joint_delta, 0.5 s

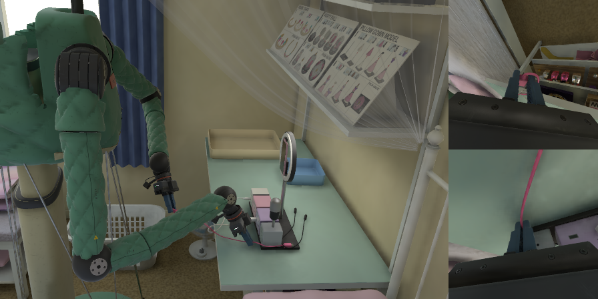R joints -3 20 -22 112 -4 -79 45, 631 -226 25, 48 -15 -86, 31 95 0, 3. L joints 38 48 -101 127 11 -39 63, 362 20 38, 20 -61 -77, 65 67 -36, 15. Torso joints 873. Base. Camera 214 -1445 959, 22 89 -40, 98 -22 5

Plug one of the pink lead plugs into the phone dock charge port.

R506545543535561475469497 L517442542498487341549485 B500500500
